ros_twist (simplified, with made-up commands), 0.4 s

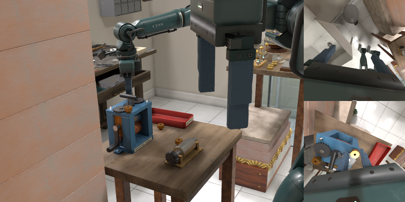R 531 -399 165, 0 0 -100, -7 -100 0, 33. L 455 382 414, 0 0 -100, 0 -100 0, 110. Base. Camera 577 769 561, -10 -93 -35, -99 12 -4

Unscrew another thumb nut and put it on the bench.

right_twist: {linear: {x: 0.000, y: 0.000, z: 0.001}, angular: {x: 0.00, y: 0.00, z: -1.94}}
right_gripper: {position: 0.033}
left_twist: {linear: {x: 0.000, y: 0.000, z: 0.000}, angular: {x: 0.00, y: 0.00, z: 0.00}}
left_gripper: {position: 0.110}
cmd_vel: {linear: {x: 0.000, y: 0.000}, angular: {z: 0.000}}
